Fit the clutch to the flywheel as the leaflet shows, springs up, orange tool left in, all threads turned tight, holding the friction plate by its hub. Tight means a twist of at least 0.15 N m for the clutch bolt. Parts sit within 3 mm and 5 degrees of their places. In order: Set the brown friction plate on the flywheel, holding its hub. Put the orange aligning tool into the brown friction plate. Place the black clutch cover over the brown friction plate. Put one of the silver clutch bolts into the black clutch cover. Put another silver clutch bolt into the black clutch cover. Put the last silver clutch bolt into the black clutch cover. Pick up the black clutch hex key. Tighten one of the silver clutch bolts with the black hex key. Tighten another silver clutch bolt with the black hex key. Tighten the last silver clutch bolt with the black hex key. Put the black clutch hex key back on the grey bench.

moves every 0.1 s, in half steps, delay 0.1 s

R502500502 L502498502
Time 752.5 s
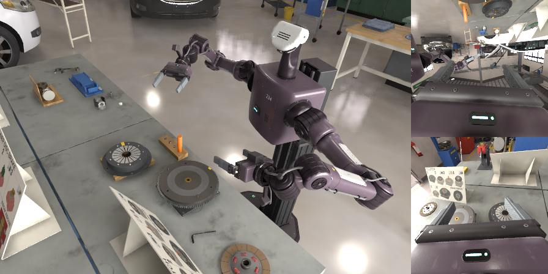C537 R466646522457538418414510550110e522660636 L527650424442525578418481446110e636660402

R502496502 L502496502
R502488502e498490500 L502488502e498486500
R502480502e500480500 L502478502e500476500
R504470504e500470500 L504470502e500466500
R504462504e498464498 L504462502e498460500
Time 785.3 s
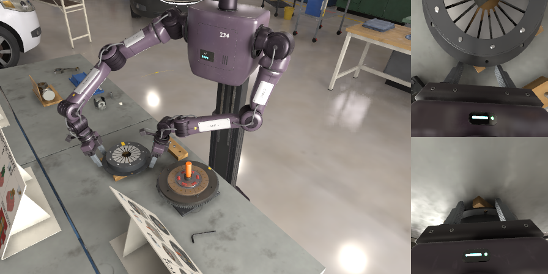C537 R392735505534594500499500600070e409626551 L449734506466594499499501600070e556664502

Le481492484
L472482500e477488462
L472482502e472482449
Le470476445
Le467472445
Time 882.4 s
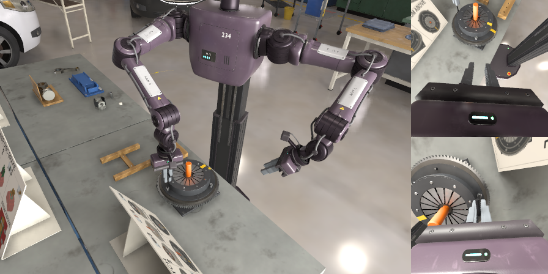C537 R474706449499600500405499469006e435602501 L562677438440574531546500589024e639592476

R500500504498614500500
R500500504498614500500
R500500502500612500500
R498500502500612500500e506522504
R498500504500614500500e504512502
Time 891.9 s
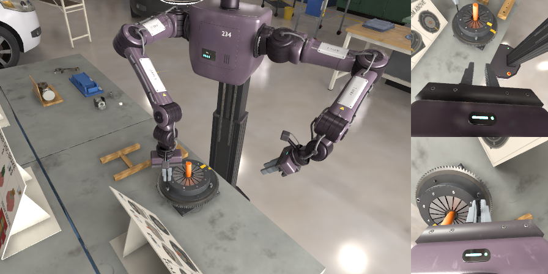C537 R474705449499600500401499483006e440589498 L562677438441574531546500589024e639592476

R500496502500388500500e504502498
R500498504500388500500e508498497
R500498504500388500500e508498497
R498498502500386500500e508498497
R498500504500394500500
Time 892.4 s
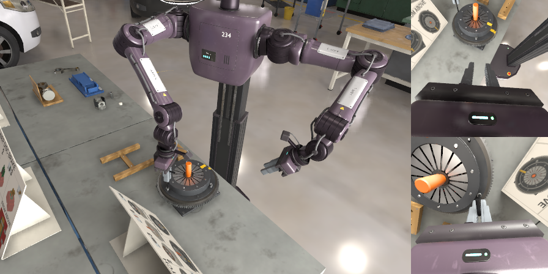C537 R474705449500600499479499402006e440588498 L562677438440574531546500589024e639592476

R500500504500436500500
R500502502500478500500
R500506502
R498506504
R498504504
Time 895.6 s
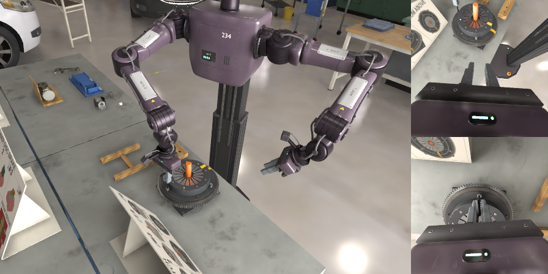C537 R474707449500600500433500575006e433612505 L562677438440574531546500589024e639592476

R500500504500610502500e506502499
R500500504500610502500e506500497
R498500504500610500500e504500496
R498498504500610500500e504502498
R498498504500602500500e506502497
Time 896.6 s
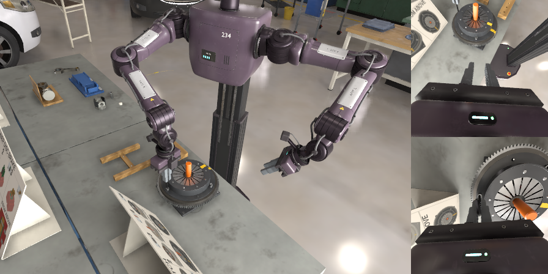C537 R473706449500600500556500583006e433610505 L562677438441574531546500589024e639592476

R500498502500392500500e511468485
R498498504500392500500
R498498504500392500500
R500498504500392500500
R500498504500392500500
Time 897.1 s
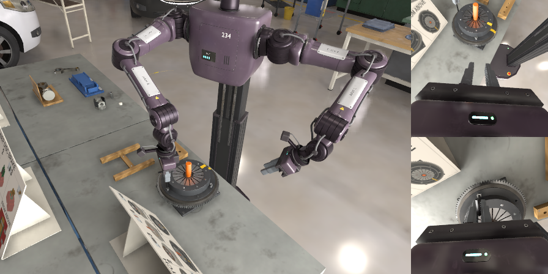C537 R474706449500600500457500590006e434602502 L562677438441574531546500589024e639592476

R500498502500392500500
R500498502500392500500
R498498502500392500500
R500498502500392498500
R500498504500392498500
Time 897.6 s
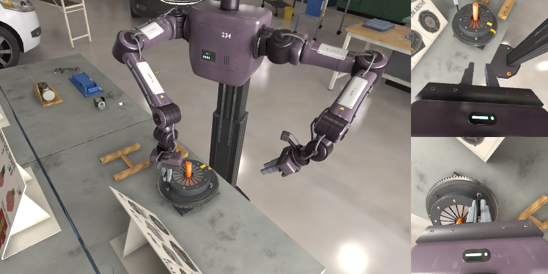C537 R474706449499600501400499508006e438594499 L562677438441574531546500589024e639592476

R500498504498392500500e515480493
R498498502498392500500e508494497
R500498502500392500500e504498496
R498498504500392500500e506504499
R500498504500392500500e500504498
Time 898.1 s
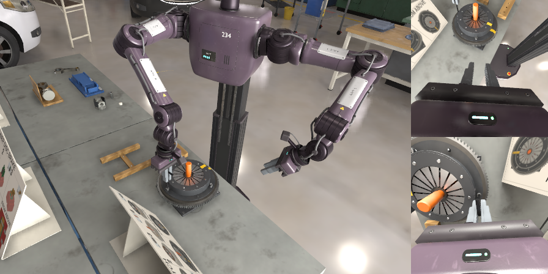C537 R474705449499600500443499418006e440589498 L562677438441574531546500589024e639592476

R500498504500392500500e508498497
R498500502500400500500
R500502504500438500500
R500500502500480500500
R500506504
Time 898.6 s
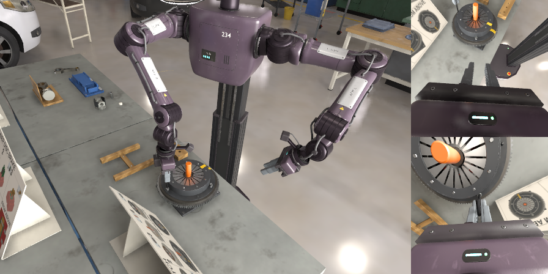C537 R474706449500600499528499404006e442587497 L562677438441574531546500589024e639592476

R498508504500500500500
hold
hold
hold
R500498502500548500500
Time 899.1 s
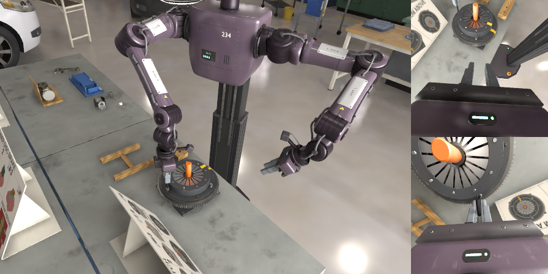C537 R474707449500600500530500405006e442587497 L562677438441574531546500589024e639592476

R500498502500596500500
R500500504498610500500
R498500504498610500500
R498500502500610498500
R498500502500610498500
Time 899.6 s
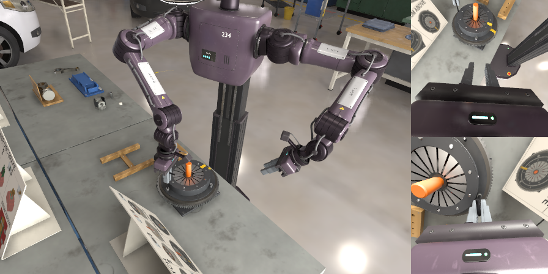C537 R474707449499600500453499412006e438595499 L562677438441574531546500589024e639592476

R500500502498610500500
R500500504498610500500
R498500502500610500500
R498500502500612500500
R498500502500612500500
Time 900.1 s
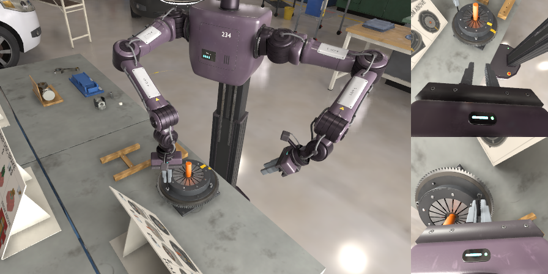C537 R474707449500600500400500498006e435605502 L562677438441574531546500589024e639592476

R498500504498610500500
R498500504498610500500
R498500502500610500500
R498500502502610500500e508514499
R500500504500610502500e506498495
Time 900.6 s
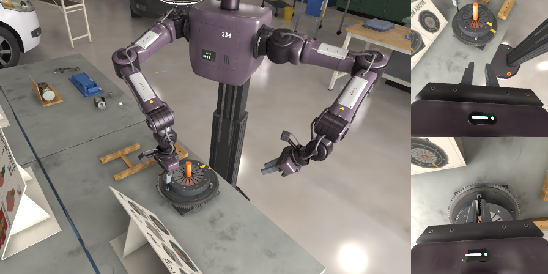C537 R474707449501600500451500587006e433613506 L562677438441574531546500589024e639592476

R500500504500612502500e504496496
R498498504500610500500e506500495
R498498504500610500500e506502497
R498498504500602500500e504498496
R498492504e505488492
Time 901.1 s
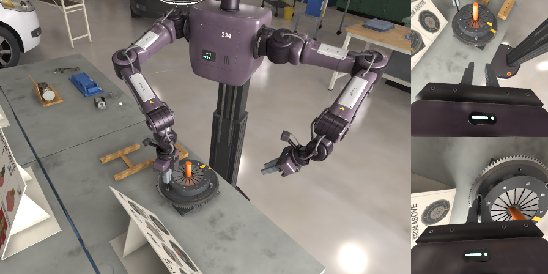C537 R474707449500600500552500585006e433613506 L562677438440574531546500589024e639592476

R500486504500496500500e505478488
R500488504500444502500e507478489
R500496502500408500500e509476487
R500498502500394500500
R500498502500392500500
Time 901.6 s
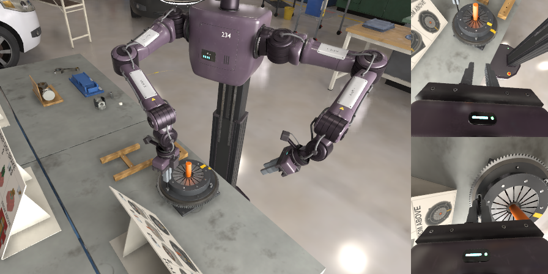C537 R474706449500600500539500592006e433608504 L562677438441574531546500589024e639592476

R500498504500392500500
R500498502500392500500
R500498502500392500500
R500498504500392500500
R500498504498390500500
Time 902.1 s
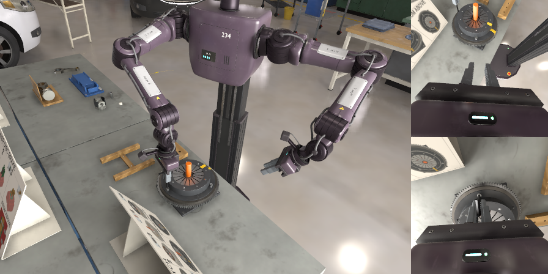C537 R474706449500600501448499586006e435601501 L562677438441574531546500589024e639592476

R500498502500390500500
R498498502500392500500
R498498502500392498500
R500498504500392500500
R500498504500392500500e517482491
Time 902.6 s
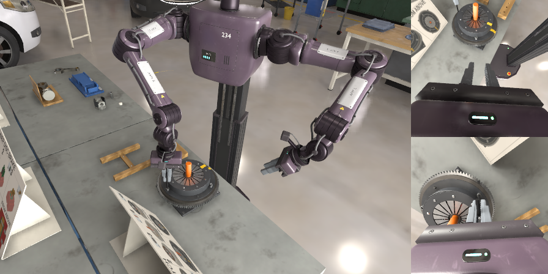C537 R474706449499600500400499497006e439592499 L562677438441574531546500589024e639592476

R500498502500392500500e510494495
R498498502500392500500e502504498
R500498504500392500500e502502498
R500498504500392500500e504502498
R500498504500392500500e506496497
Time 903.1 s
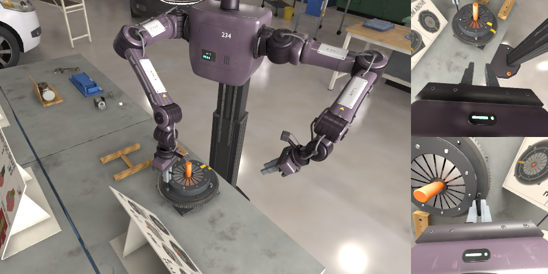C537 R474706449499600500462500408006e440590498 L562677438441574531546500589024e639592476

R500500504500400500500e508498497
R500500502500438500500
R500502502
R498504502
R498508504500500500500
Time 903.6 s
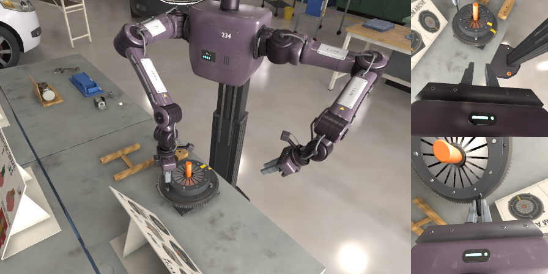C537 R474706449499600500529500404006e441589497 L562677438441574531546500589024e639592476

hold
hold
hold
R500500504500548500500
R500500504500596500500
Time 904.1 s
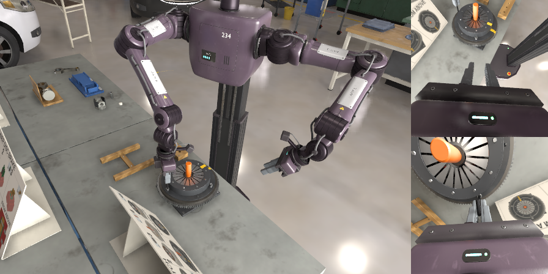C537 R474707449499600500525500403006e441589497 L562677438441574531546500589024e639592476

R498500502500610498500
R498500502498610498500
R500500504498610500500
R500500502500610500500
R498500502500610500500
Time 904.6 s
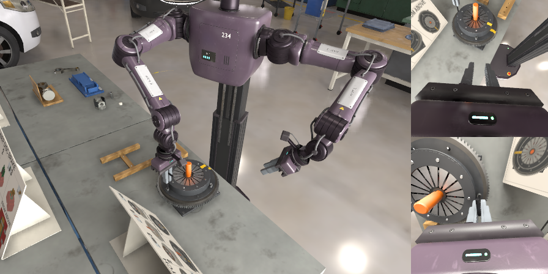C537 R474707449499600500436500423006e436599500 L562677438441574531546500589024e639592476

R498500502498610500500
R498500504498612500500
R498500502500612500500
R498500502500610500500
R498500504500610500500
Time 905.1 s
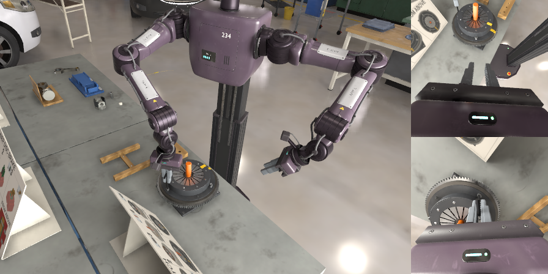C537 R474707449500600501402500520006e434608503 L562677438441574531546500589024e639592476

R498498504498610500500
R498500504500610502500e506514502
R500500502500610502500e508504499
R500500502500610502500e508498495
R498500504500610500500e504496494
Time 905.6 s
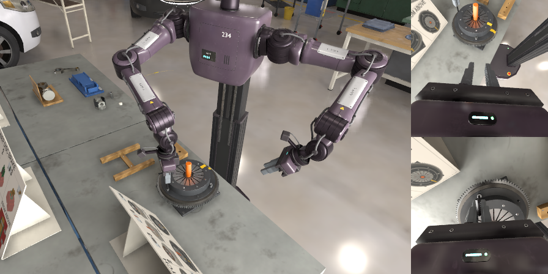C537 R474707449500600500480500598006e433614506 L562677438440574531546500589024e639592476

R498500504500612500500e504500496
R498500504500612500500e506500497
R498498504500602500500
R498492504e504500496
R498486504500496500500
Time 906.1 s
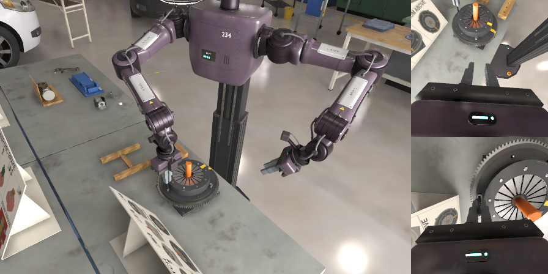C537 R474708449500600500571500571006e433614506 L562677438441574531546500589024e639592476

R500488504500444502500
R502494502500408500500
R502498502500394500500
R500498502500392500500
R500498502500392500500e511466485
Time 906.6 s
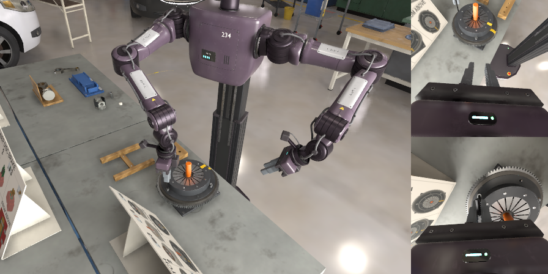C537 R474706449500600500519500598006e433609504 L562677438441574531546500589024e639592476

R498498504500392500500
R498498504500392500500e509480491
R500498504500392500500
R500498502500392500500
R500498502500392500500
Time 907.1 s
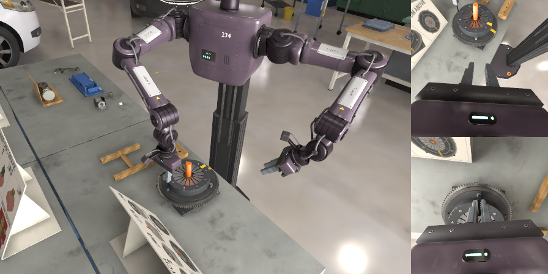C537 R474706449500600501418499557006e435602502 L562677438441574531546500589024e639592476

R500498502500392500500
R498498504500392500500e519466488
R498498504500392498500
R500498502500392498500
R500498504500392500500e515482491
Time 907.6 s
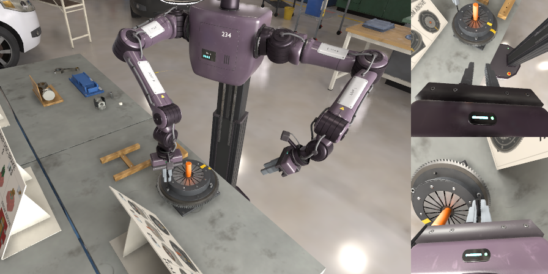C537 R474706449500600500410500457006e439593499 L562677438441574531546500589024e639592476

R500498504500392500500e506494495
R498498502500392500500e506498497
R500498502500392500500e506500497
R500498504500392500500e504496496
R500500504500400500500e504498496
